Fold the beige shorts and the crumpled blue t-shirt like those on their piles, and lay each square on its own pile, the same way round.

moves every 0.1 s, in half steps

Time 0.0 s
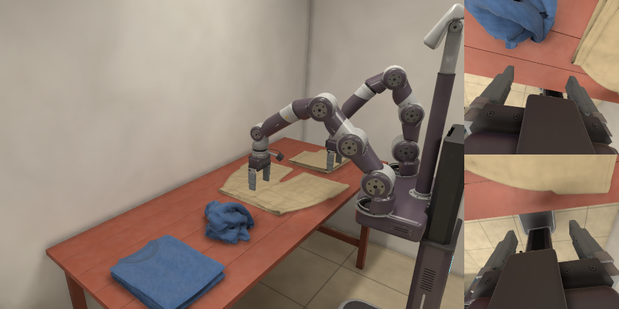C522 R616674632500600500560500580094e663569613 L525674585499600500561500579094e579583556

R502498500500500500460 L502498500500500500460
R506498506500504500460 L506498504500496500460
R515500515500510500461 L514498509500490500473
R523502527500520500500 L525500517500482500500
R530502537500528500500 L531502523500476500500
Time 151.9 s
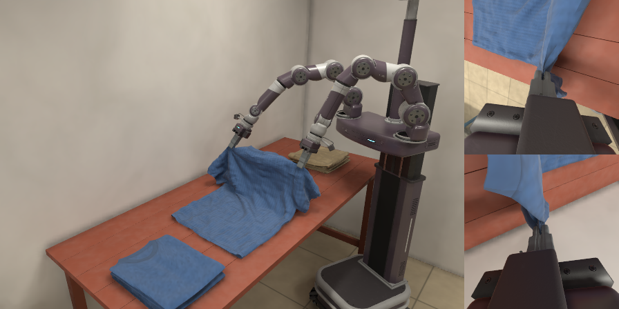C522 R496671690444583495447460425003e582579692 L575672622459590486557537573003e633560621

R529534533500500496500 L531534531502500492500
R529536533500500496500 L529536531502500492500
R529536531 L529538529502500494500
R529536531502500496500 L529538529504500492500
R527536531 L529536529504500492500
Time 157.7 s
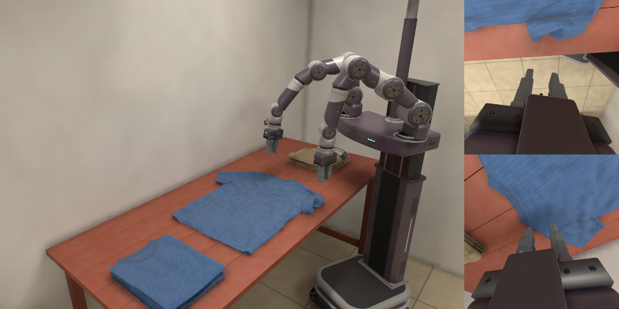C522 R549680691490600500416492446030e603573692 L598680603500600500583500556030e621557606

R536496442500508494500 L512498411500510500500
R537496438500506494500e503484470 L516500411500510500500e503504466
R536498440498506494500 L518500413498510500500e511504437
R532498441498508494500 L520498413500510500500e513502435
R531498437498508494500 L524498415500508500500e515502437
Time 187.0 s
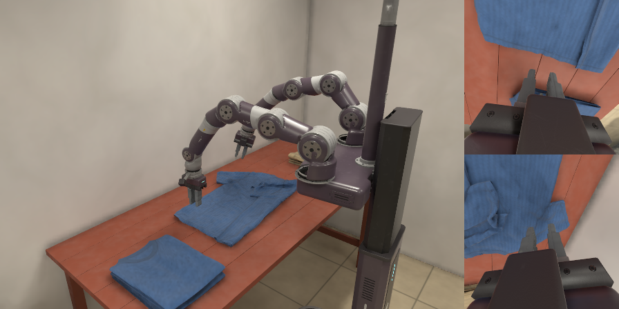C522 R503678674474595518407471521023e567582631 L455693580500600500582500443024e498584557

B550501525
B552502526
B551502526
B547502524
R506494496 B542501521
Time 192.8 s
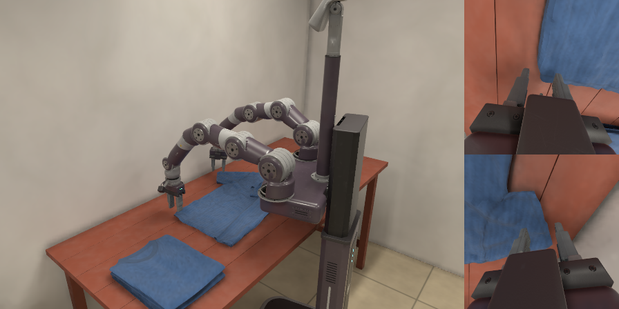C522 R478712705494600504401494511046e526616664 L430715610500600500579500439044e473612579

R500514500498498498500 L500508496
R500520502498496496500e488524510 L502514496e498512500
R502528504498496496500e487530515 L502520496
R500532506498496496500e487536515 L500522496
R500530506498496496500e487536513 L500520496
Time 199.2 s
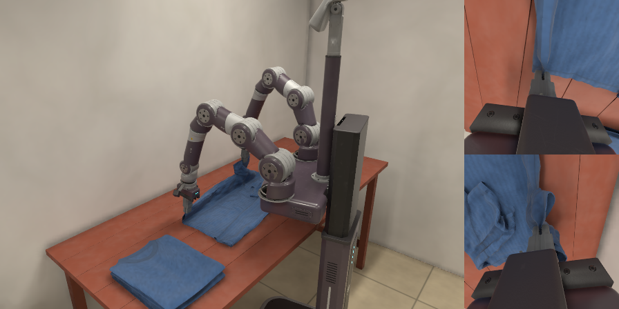C522 R514689685487599510423483562003e547573652 L446710594488599509578514439003e480591572

R541508468504520504500 L519502485504500506500e504492494
R541512468504520504500 L519504485504500506500e504498496
R541518468502518504500 L517504485504500506500
R539520470502518504500e494500508 L519508483504500506500
R539522472502520504500e483500519 L519510483506500508500
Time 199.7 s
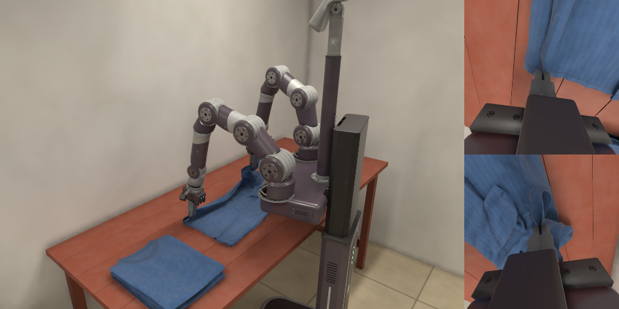C522 R525693676485598516437479574003e550572650 L451712590483598512577521440003e482590570

R539526472504520504500e483508515 L517512483508500506500
R535528475506520504500 L517510483508500506500
R531532475506520506500 L519512485506500506500
R529536477506518506500 L515514487504500506500
R527538479508518506500 L513514487504500506500
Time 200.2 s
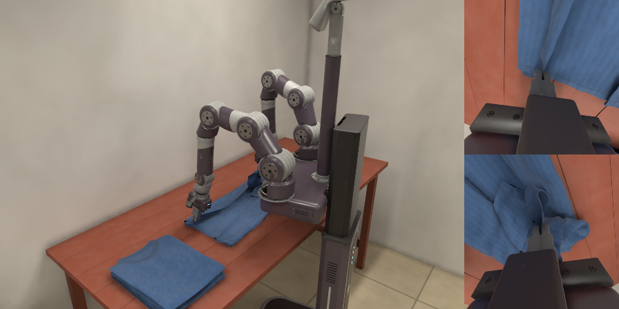C522 R534702669484596523453472584003e545578653 L456715586477596518576529442003e482593568

R523542481508516504500 L514514489504500506500
R517538485506514504500 L512514490504500506500
R513530487504512504500 L510512492e578534451
R510518492e486528507 L506506494502500502500e668572395
R508504496502502502500e490512508
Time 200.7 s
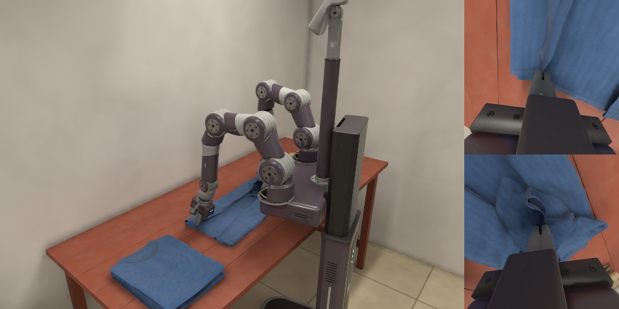C522 R538712666484594530464467587003e539589655 L459721587476594524575534443003e490600563

R502500500 Le588524446
Le553512466
Le523508487
Le525516487
Le524514489
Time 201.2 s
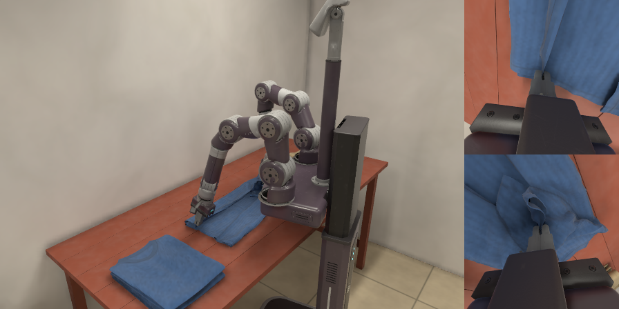C522 R538712666484594530465466587003e538590656 L458719584473594521575534443003e500602556

Le523514487
hold
hold
hold
R506516492498504500500e481522513 L504506496
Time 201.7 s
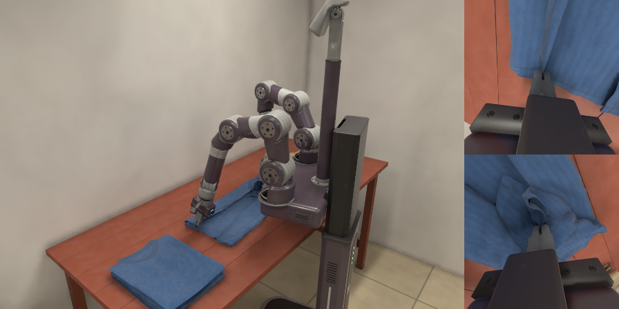C522 R538712666484594530465466587003e538590656 L458719584473594520575534443003e500602556

R509530488498508502500 L506512494
R508522490500506502500
L504500498
hold
hold
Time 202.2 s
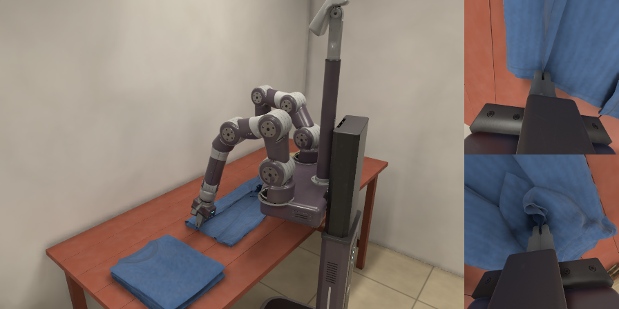C522 R539717664484594530468466589003e535595658 L459721583473594521575534443003e501604556

hold
R500498500500500500521 L500500500500500500521
hold
hold
hold
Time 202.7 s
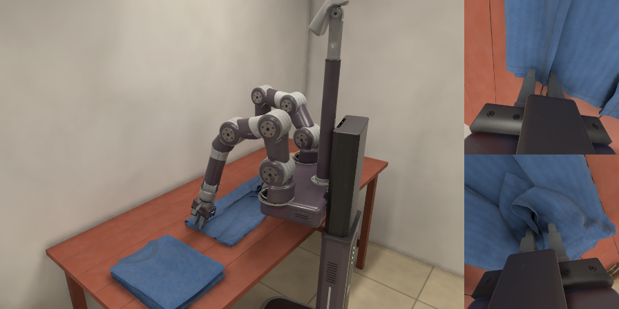C522 R539717664484594530468466589024e535595658 L459721584473594521575534443024e501604556

L502498498
hold
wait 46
R504502490498500498500e488506504 L510498492
R509502478496500498500e482508499 L517498485500500498500
R513500465494502498500e486504489 L525496479498500496500
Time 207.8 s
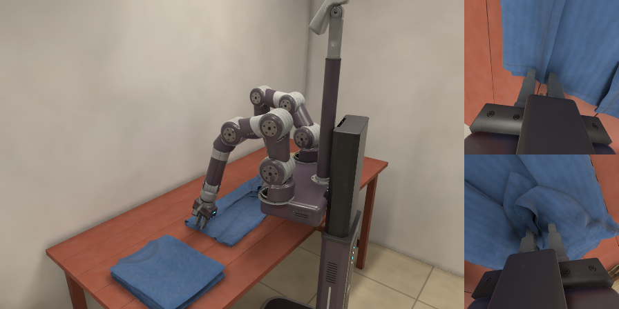C522 R540717662485595529468468589024e533596658 L461721582473594520575533443024e502604555

R516498457490504496500e491498478 L533494475496500494500
R514488461488508497500 L533484475496496490500
R509478472486512497500 L531472479494492488500
R503468488486514497500 L524466491494490490500
R496458500488516499500 L516462501496488490500
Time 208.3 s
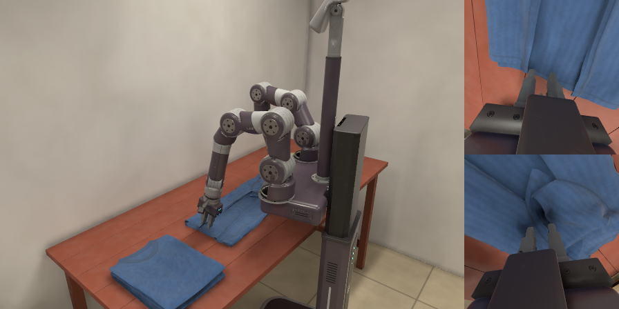C522 R542713654490598519475479595024e534589653 L468715577480597515580525445024e501594555

R492454506490514500500 L514460503498488492500
R488456510492510500500e545444478 L512462503498490494500
R487458513494510500500 L510464506500490494500
R487460513496508500500 L510468506500492494500
R486468511496506500500 L506476506498494496500
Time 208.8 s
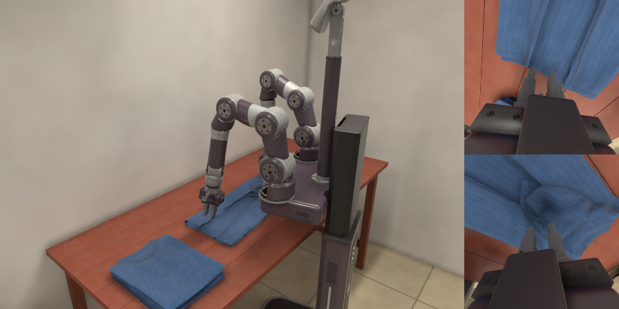C522 R539701657492599513486486598024e544574648 L471705578485598512586519453024e498582560

R488478508 L504484504
R494488504498502500500 L504490502500500498500
hold
hold
hold
hold
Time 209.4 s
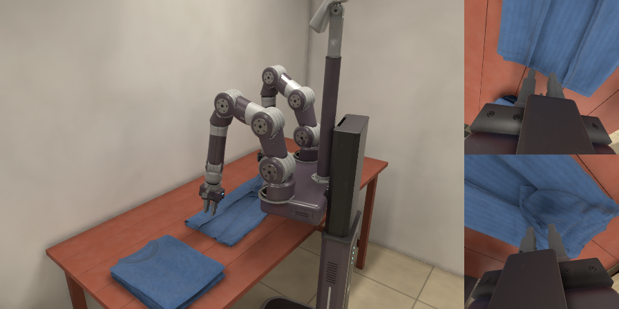C522 R537698658492599511488488598024e546571647 L472703579486598511587517454024e497580561

hold
hold
R502500500
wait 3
B499502504
B494506516
B488512532
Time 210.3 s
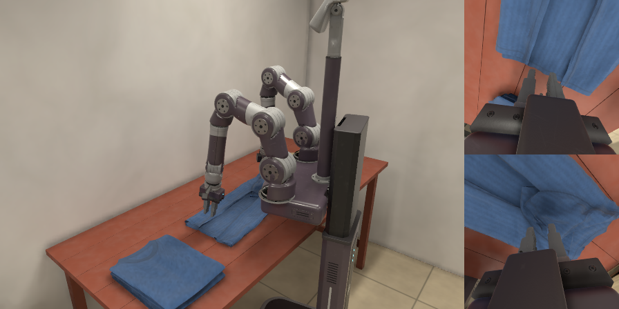C522 R536698657492599511486488598024e545572645 L472703576486599510588517456024e497580558

R504496494502500500500 B483518547
B479522557
B476524563
B475525565
B477523561
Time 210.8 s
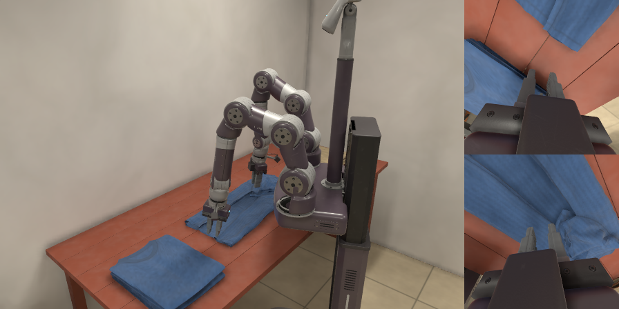C522 R523698630490599510465487593024e534572622 L478703537484598507596517476024e507580526

B480520553
R500500502 B485516542
B491510526
B496503510
hold
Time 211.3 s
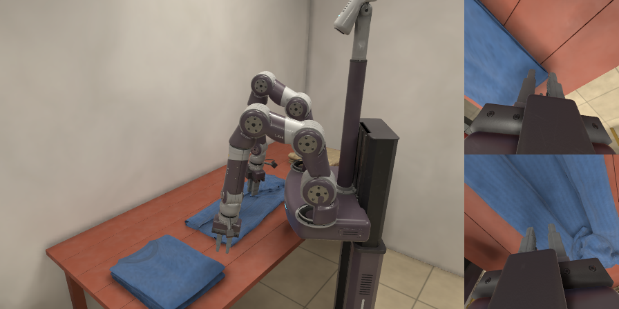C522 R519698613489599509452487587024e530572607 L487703515483598506598517489024e516580508

hold
hold
hold
R500498496500502500532 L504498498500500500532
R488502497498506500500 L502498506500494500500
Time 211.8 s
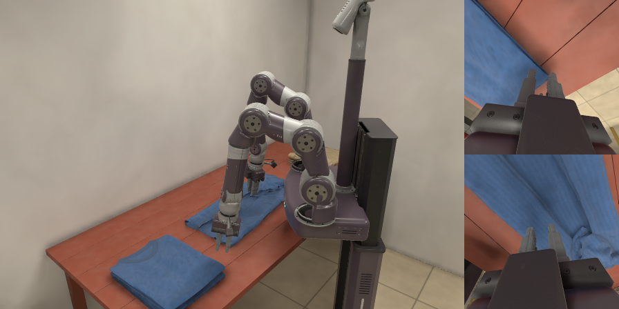C522 R518698614489599508453487587024e530572607 L487703516483598505598517489024e516580509

R470506497496512500500 L503498516500488498500
R450510494494522502500 L503498526502482496500
R436512491492528502500 L505500532502476496500
R429514487490530500500 L505500534500474496500
R429512487490530500500 L505500536502474496500
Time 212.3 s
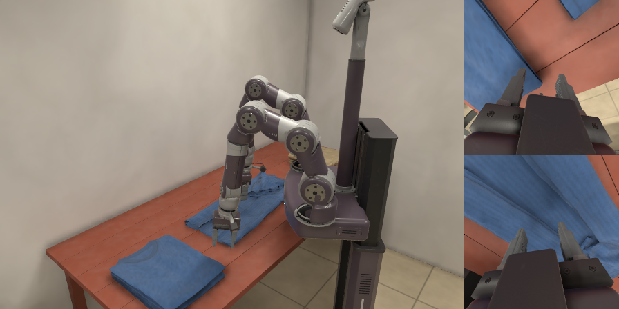C522 R504702612490599504473493596056e523576605 L487703524486599502599514508056e515579516

R427510485492530500500 L505502536502474496500
R425512481492530500500 L505506536502474496500
R427514479494530498500 L505508536502474496500
R429512479496532498500 L507508536502474496500
R435512475496532498500 L507508534502474494500
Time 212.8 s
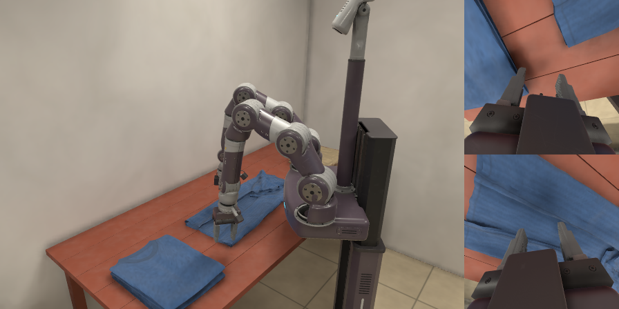C522 R484706607492600500502500600056e512583602 L488705534489599500594510533056e512581525

R439512473494530498500 L507510536502474494500
R439512473496530498500 L507512536502474496500
R441512472496530496500 L505512536502474496500
R445512470498532496500 L507514536502474496500
R449512468498532498500 L505516536502474496500
